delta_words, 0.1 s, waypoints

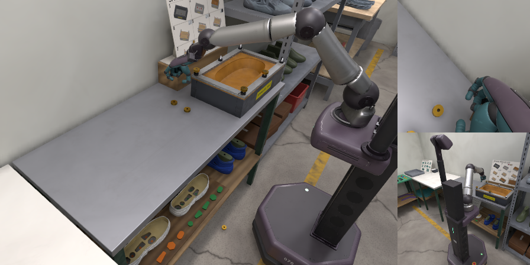R -51 589 1033, 0 100 0, -94 0 35, 24, tips 16 20 106, 17 74 108, 7 44 74, -10 40 66, -21 39 60. Base. Camera 1509, 4 64 77, 100 -7 0

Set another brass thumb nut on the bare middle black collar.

R left 24 down 48 near 24 tipaway 0 open 1t500500500i500500500m500500500r500500499l501501499 B500500500
